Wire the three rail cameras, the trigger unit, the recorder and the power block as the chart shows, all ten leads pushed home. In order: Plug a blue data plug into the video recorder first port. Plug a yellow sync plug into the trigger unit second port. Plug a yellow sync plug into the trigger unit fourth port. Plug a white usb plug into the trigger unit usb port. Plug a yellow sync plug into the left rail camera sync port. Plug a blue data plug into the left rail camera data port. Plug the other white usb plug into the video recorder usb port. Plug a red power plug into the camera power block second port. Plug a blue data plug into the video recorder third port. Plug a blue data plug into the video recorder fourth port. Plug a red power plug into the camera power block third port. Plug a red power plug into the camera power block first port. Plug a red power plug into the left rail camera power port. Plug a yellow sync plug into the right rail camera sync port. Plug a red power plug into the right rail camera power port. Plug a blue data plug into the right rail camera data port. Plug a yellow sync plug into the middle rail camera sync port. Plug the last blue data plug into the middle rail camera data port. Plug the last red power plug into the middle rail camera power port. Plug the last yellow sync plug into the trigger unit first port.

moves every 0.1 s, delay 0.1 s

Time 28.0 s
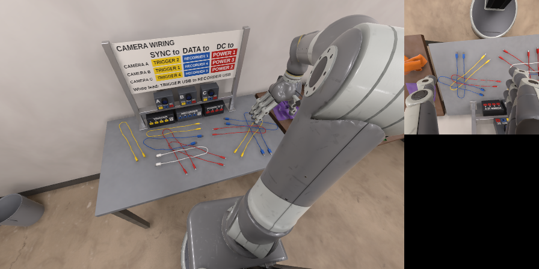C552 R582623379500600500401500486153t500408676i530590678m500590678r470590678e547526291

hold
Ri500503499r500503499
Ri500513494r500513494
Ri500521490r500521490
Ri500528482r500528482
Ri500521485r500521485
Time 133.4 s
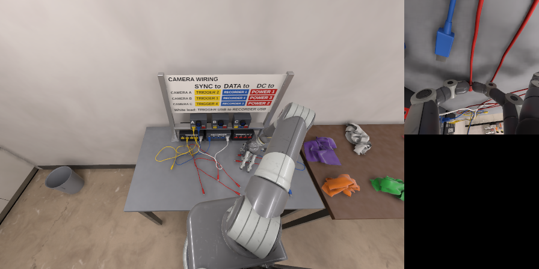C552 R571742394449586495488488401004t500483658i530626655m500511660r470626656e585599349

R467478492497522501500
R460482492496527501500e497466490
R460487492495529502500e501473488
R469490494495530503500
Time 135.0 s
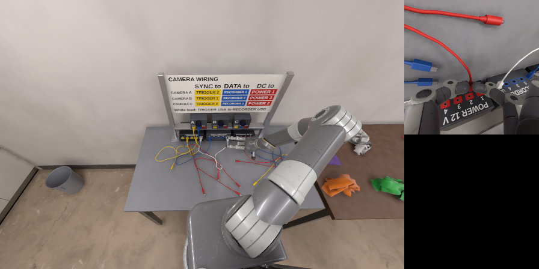C552 R575735412469582548406465499004t500483658i530626655m500511660r470626656e602591332

hold
R500500500
hold
hold
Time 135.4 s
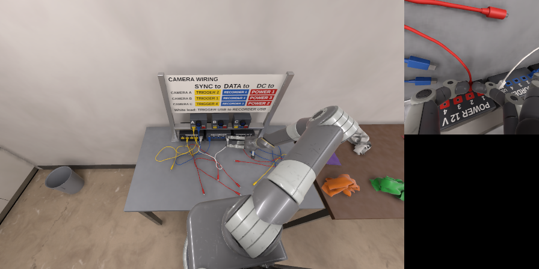C552 R575736412470582548406466499004t500483658i530626655m500511660r470626656e602592333

hold
hold
R500500506499500500500
R500499513
R499499516
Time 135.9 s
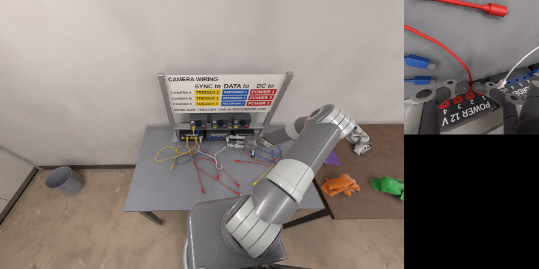C552 R575735415469582548406466499004t500483658i530626655m500511660r470626656e599591336

R499500514
R501500511
R500500509
R500500508
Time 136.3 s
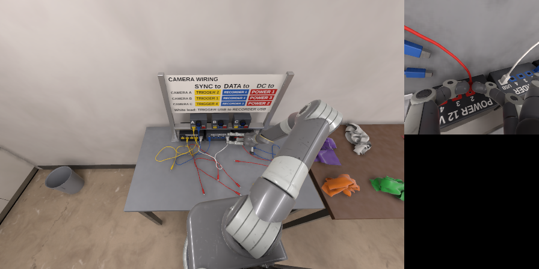C552 R575735421469583547406466499004t500483658i530626655m500511660r470626656e594592340

R500500507
hold
hold
R500499502
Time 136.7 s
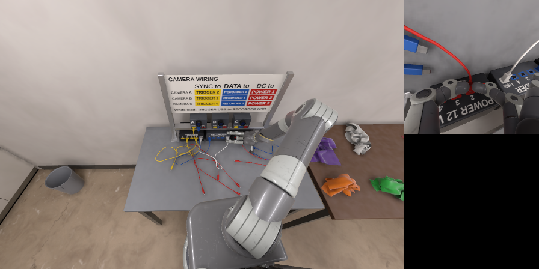C552 R575736422469583547406466499004t500483658i530626655m500511660r470626656e593592342

hold
hold
R500500505
R500500507
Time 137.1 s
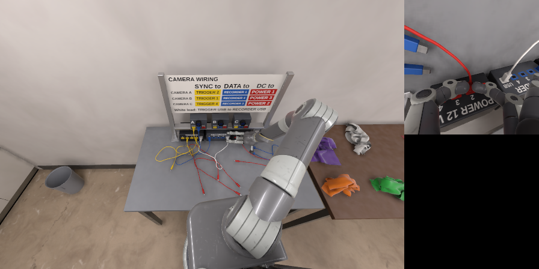C552 R575736423469583547406466499005t500483658i530626655m500511660r470626656e592592342

R500499509
R500499510
R500499508500500500500
hold
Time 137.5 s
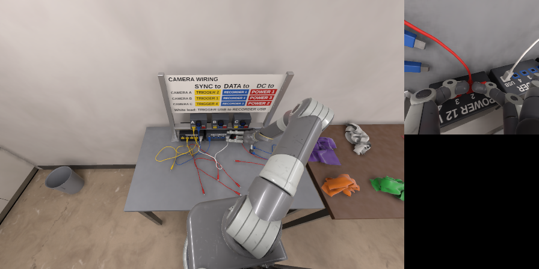C552 R575736425469583547406466499005t500483658i530626655m500510660r470626656e590592344

hold
hold
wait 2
R500500501t500507496i500501499m500489494
R500500500t500502499i500501500m500497498
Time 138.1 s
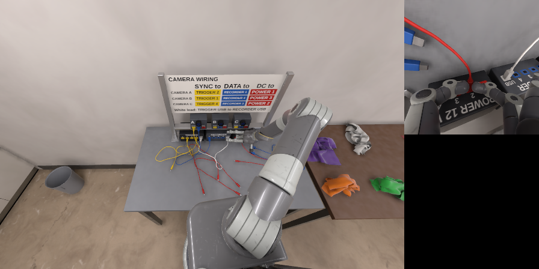C552 R575735425469583547406466499005t500483658i530626655m500510660r470626656e590592344

Rt500499500m500501500
R500499499t500497500m500502500
R500495496500499499500t500496500m500504500
R501491493500499498500t500493500m500508500
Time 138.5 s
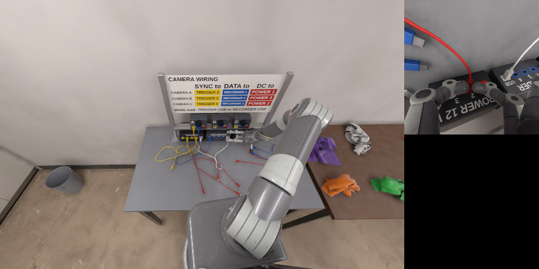C552 R575735424470583547406466499008t500481658i530627655m500512660r470626656e590591343

R501487492499496492500t500494500i500499501m500510500r500499501
R501485493499494485500
R500486496499493483500i500498502e487478499
R500490496499494486500
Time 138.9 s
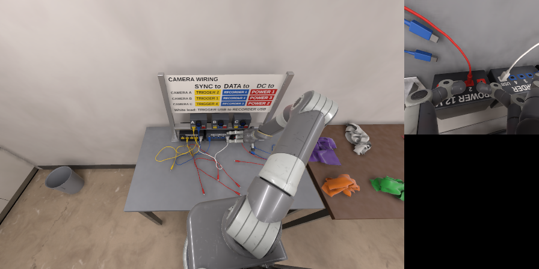C552 R576729421482588544402484491023t500476658i530626656m500521660r470625656e587582342

R501494498499497492500m500501500
R500498499499499497500
R499500500
hold
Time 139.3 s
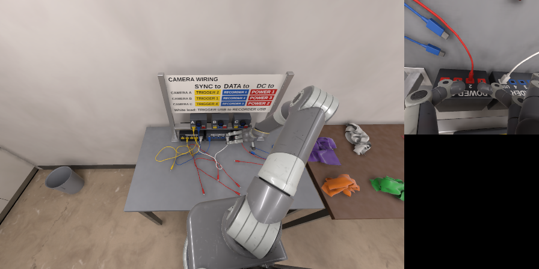C552 R576727421487589543401491488024t500475658i530625657m500522660r470625656e585580342

hold
hold
hold
R499507502t500501500
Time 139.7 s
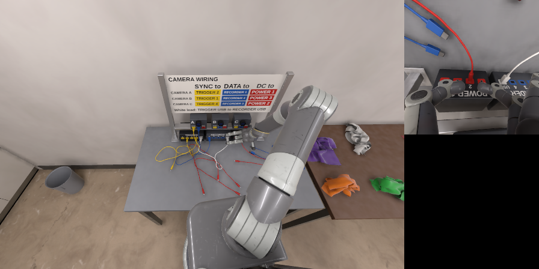C552 R576727421487589543401491489024t500475658i530625657m500522660r470625656e584580342

R499514503501500500500m500499500
R498517503
R499516503t500501500
R497515502
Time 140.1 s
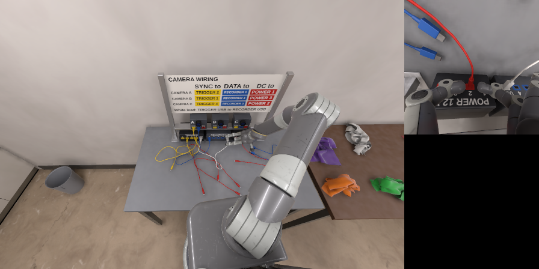C552 R575734422487589543401491488023t500476658i530625657m500521660r470625657e590588342

R498514501
R500508500
hold
hold
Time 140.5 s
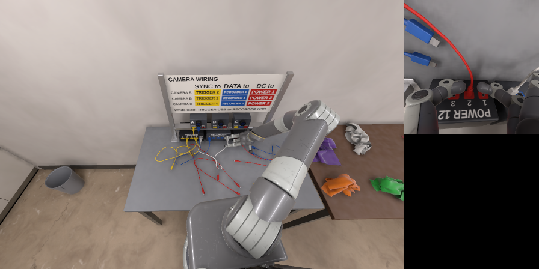C552 R575738422487589544401491489022t500476658i530625657m500521660r470625657e594593341

R499500500
hold
Rt500504500m500496500
Rt500505500
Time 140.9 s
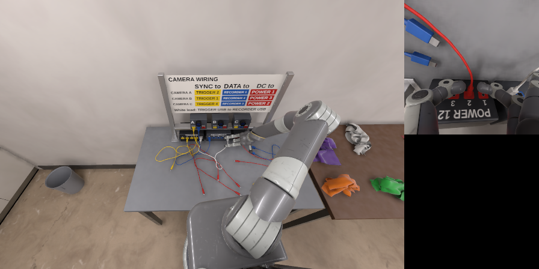C552 R575738422487589544401491489021t500476658i530625657m500521660r470625657e595593340

Rm500495500
Rt500504500m500495500
Rt500503500m500496500
Rt500503500m500495500
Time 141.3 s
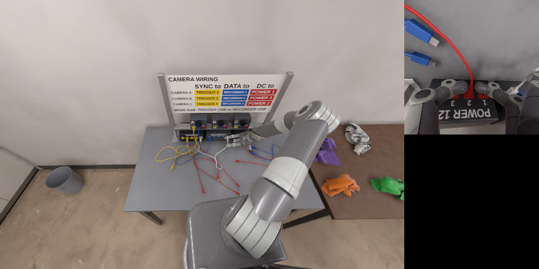C552 R575738422487589544401491489011t500481658i530625657m500515660r470625657e595593340

Rt500499500m500495501
hold
Rt500503498m500496498r500499501
Rt500511494i500496503m500486491r500494505
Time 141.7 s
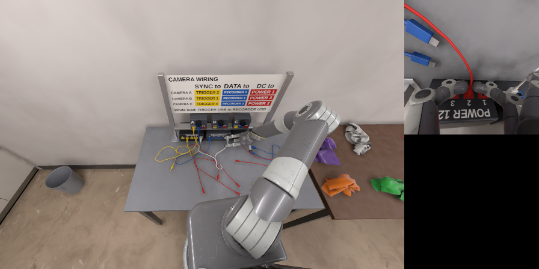C552 R575738422487589544401491489008t500481658i530625657m500511661r470625657e595593340

Rt500517491i500493506m500478485r500493506
Rt500518489i500492507m500475482r500493506
Rt500518490i500492506m500475482r500492506
Rt500518489i500492506m500474481r500492506
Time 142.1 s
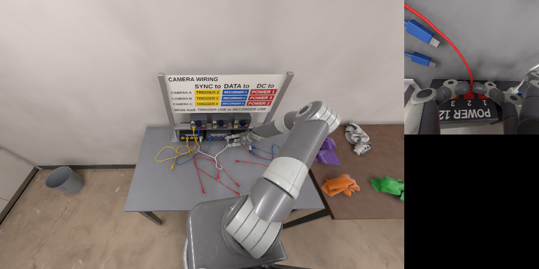C552 R575738422487589544401491489000t500485656i530618663m500508658r470617663e595593340

Ri500492506r500492506
Rt500518490i500492505m500474482r500492505
Ri500492505r500492505
Ri500492505m500474481r500492505
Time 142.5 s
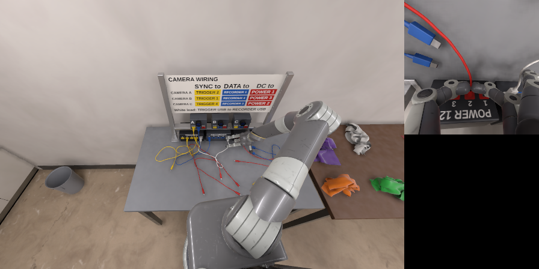C552 R575738422487589544401491489000t500486657i530609669m500509659r470609669e595593340

Rt500518489i500492505m500473480r500492505
Ri500492505r500492505
hold
hold
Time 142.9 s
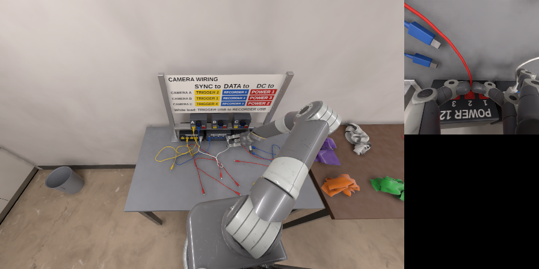C552 R575738422487589544401490489000t500486657i530603673m500509659r470607671e595593340

hold
Ri500513491r500514490
Ri500517489r500516488
Ri500517488r500516488
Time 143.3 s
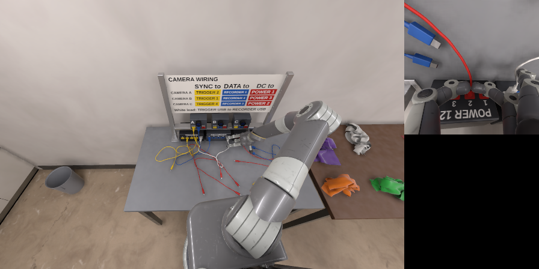C552 R575738422487589544401491489000t500486657i530611667m500509659r470615665e595593340

Ri500515488r500515486
Rr500508493
Rr500503497
hold
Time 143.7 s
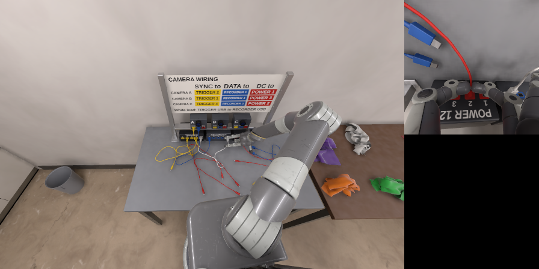C552 R575738422487589544401491489000t500486657i530625656m500509659r470628654e595593340

hold
hold
R497497502
R497495502
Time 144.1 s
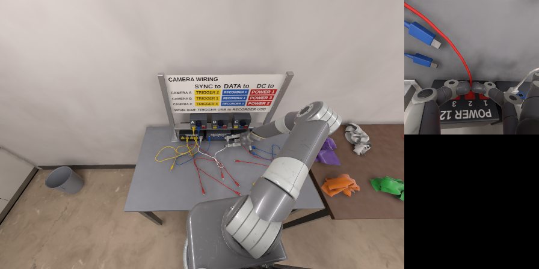C552 R575738422487589544401491489000t500486657i530626656m500509659r470626655e595593340

hold
hold
hold
R497497505
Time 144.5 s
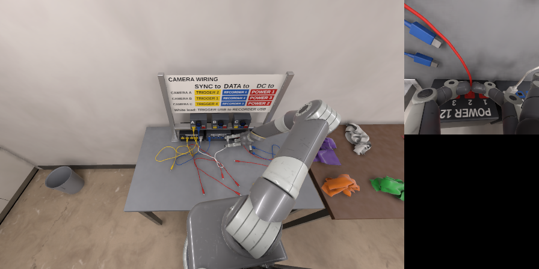C552 R575738421487589543401491489000t500486657i530626656m500509659r470626655e594592340

R497497508
R497497511
R497498512
R497497510
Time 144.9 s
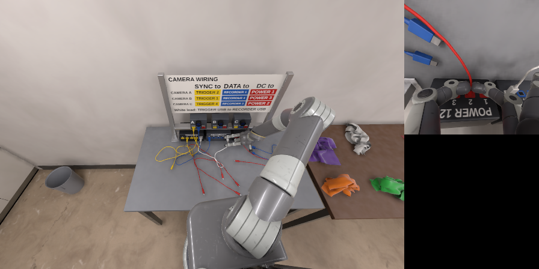C552 R575738423487589543401491489000t500486657i530626656m500509659r470626655e590591344

hold
hold
hold
R497497505t500499501i500499501m500492495r500499501
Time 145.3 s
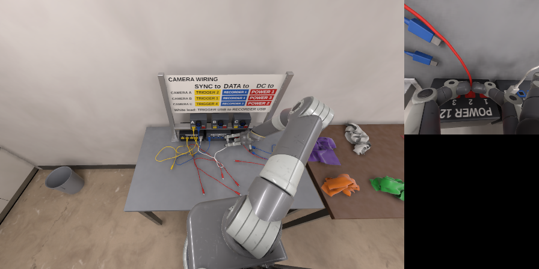C552 R575738423487589543401491490000t500486657i530626656m500509659r470626655e590591344

R497497501t500486503m500517501
R498498500t500483501m500522500
R499499499t500483500m500524500r500499501
R499497491t500492500m500509501
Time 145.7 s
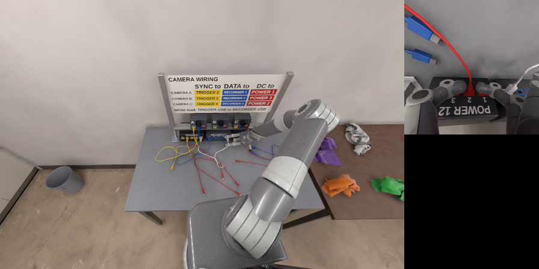C552 R575737422487589544401491489031t500472658i530625657m500527659r470625656e594592341

R502492481t500500499m500499501
R505484470500500500500t500503500
R506478464500498500500m500496500
R508482468500492500500
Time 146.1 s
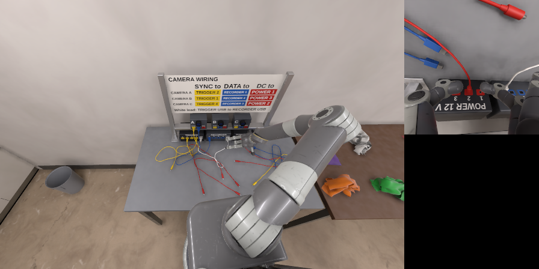C552 R576730411487589544401492487032t500472658i530625657m500526660r470625657e605588328

R511488477499486500500
R515491484499483500500t500501500e455464525
R519492492500479500500e458478527
R523496495500475500500e471495523
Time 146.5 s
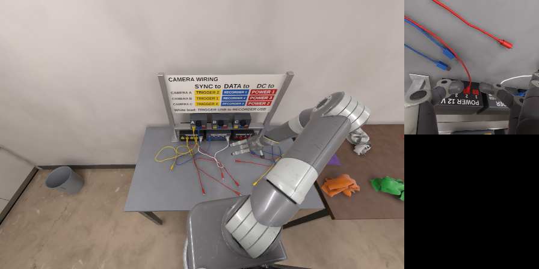C552 R583726403477589539408492462030t500472658i530625657m500525660r470625657e593575333

R525499496499472500500e485507517
R526500496499470500500
R525501496499470499500
R523503496499472499500
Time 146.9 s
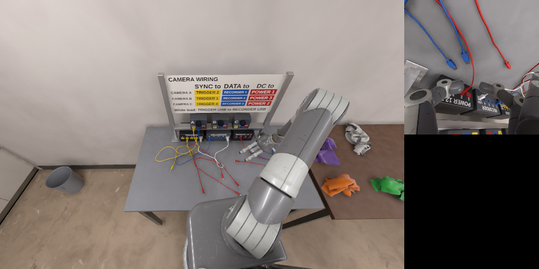C552 R593726400463589524433492426030t500473658i530625657m500525660r470625657e590581339

R517511498500476500500
R510520499500481500500
R505522500500486500500
R501518501500492500500
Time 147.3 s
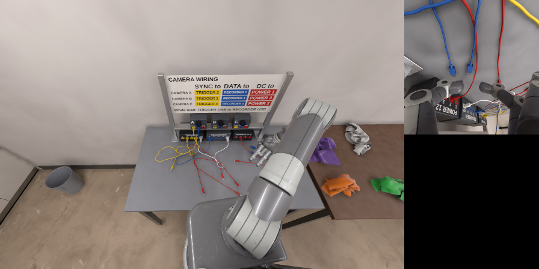C552 R599733399457589511460492409030t500473658i530625657m500525660r470625657e592593343

R500511500500496499500
hold
hold
hold
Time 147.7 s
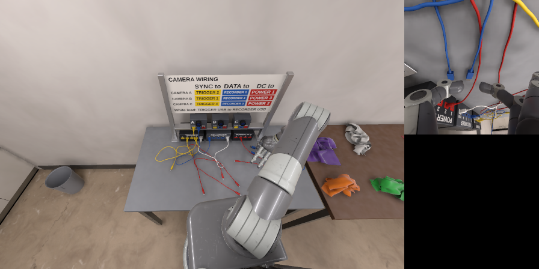C552 R599736399457590510463492407030t500473658i530625657m500525660r470625657e592596344

hold
R499508500500505500500t500504500m500495500
R498515499500509501500e507507496
R498518498501507501500t500504500m500495500
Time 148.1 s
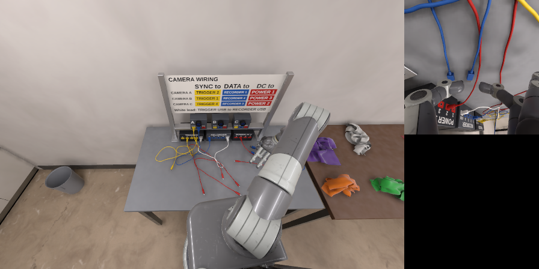C552 R598739399457590512457492410024t500475658i530625657m500522660r470625657e593598343

R499517499501504500500t500504500m500495500
R499514500m500495500
R500509501t500503500m500495500
R500505500t500504500m500495500
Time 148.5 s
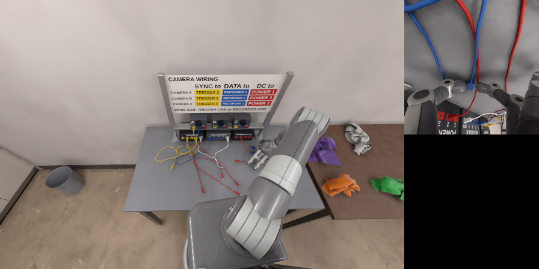C552 R598745399458589514454492412016t500478658i530625657m500517660r470625657e594602343

Rt500504500m500495500
Rt500504500m500498500
R500500500t500503498i500499501m500494497r500499501
Rt500511493i500496504m500482489r500494505
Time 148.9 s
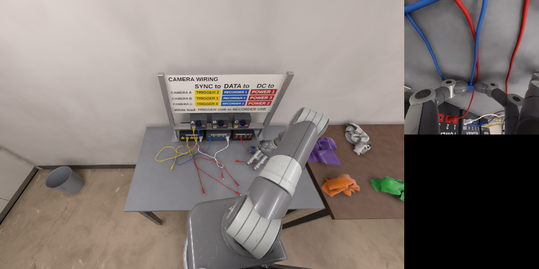C552 R598745399458589515454492412011t500481659i530625657m500515661r470624657e594602344

Rt500508495i500494505m500485492r500493506
Rt500506496i500494505m500489495r500492506
Rt500507496i500496504r500493506
Ri500495504m500488494r500493505
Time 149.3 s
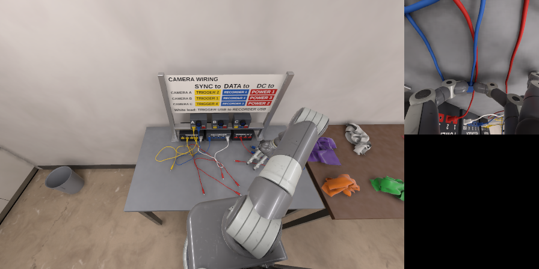C552 R598745399458589515454492412009t500481658i530620661m500513660r470616664e594602344

Rt500508496m500487493
Ri500497502m500486493r500497502
Rt500509495m500485492r500498501
hold
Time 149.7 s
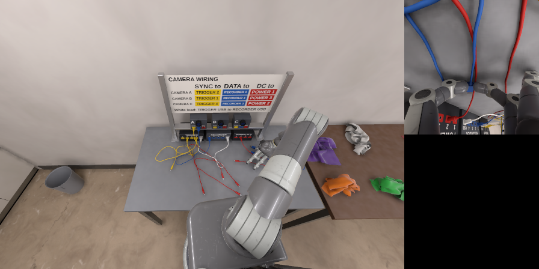C552 R598745399457589514454492412009t500481658i530617664m500513660r470612667e594602344

Rt500511494i500499501m500484491r500497502
hold
Ri500498501m500482490r500497502
hold
Rt500512493i500507494m500481489r500508495
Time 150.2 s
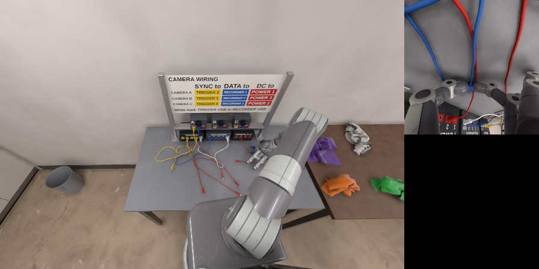C552 R598745399457589514454492412009t500481658i530617664m500513660r470608669e594602344

Ri500511490r500516488
Ri500512490r500516487
Ri500510490r500511490
Ri500504496
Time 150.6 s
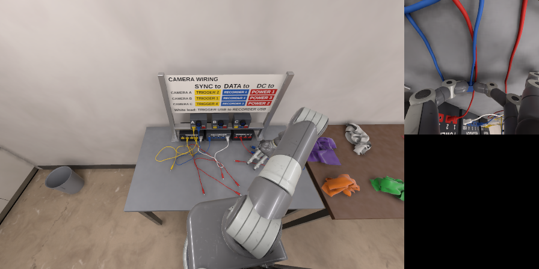C552 R598745399458589514454492412009t500481658i530625657m500513660r470622659e594602344

Ri500498502
Ri500494506
hold
hold
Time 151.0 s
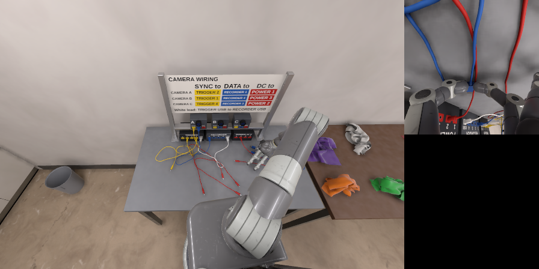C552 R598745399458589514454492412009t500481658i530624657m500513660r470626655e594602344

hold
R498493501
R497485502
R497483502
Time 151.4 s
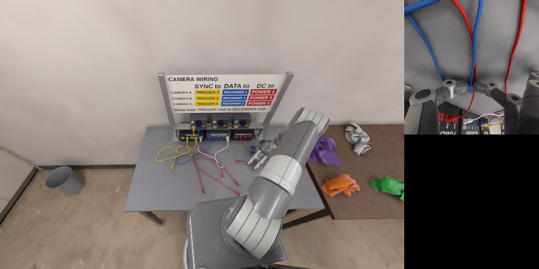C552 R597743399458589515454493412009t500481658i530622660m500513660r470626655e593599343

R497485501
R498491501
hold
hold
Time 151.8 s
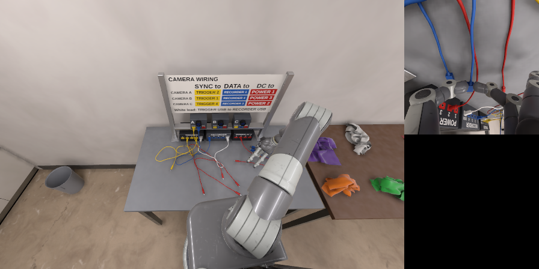C552 R597738400458589515454493412009t500481658i530622660m500513660r470626655e592595343

hold
hold
R500492499500503500500
R498482499499506500500
R490472499497511502500e494473494
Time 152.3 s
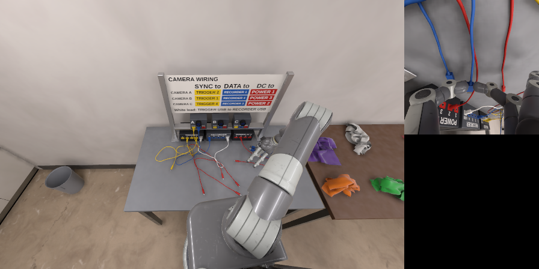C552 R597735400458589516451492413009t500481658i530622660m500513660r470626655e591591342

R479468501494516504500e489468494
R465476501491519507500
R452487500489520510500
R447494500490521511500
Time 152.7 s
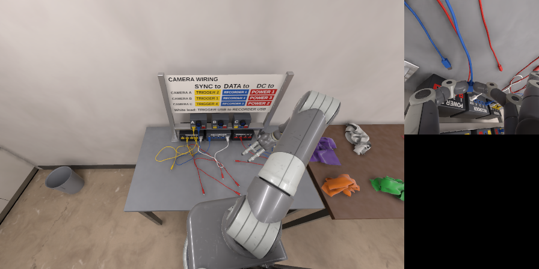C552 R585724400456588518431479430009t500481658i530622660m500513660r470626655e585580342

R447498501493521509500
R447502500498521504500
R449504500501519500500e498487494
R464503498501513498500
